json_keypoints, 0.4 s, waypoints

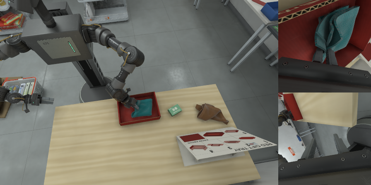R 404 -169 87, 1 82 -58, -1 -58 -82, 50. L 547 459 36, 28 49 -83, 41 72 56, 10. Base. Camera 905 444 995, -45 5 -89, 16 99 -2
{"right": {"points": [402.2, -267.1, 155.9, 404.0, -148.7, 115.5, 403.5, -189.2, 58.0]}, "left": {"points": [513.1, 400.9, 135.4, 553.1, 470.0, 44.6, 540.8, 448.5, 27.7]}, "base": [0.0, 0.0, 0.000]}

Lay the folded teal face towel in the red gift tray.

{"right": {"points": [402.3, -267.0, 155.9, 404.1, -148.7, 115.5, 403.6, -189.2, 58.0]}, "left": {"points": [512.7, 401.2, 134.9, 558.4, 478.6, 50.9, 535.7, 439.9, 20.5]}}
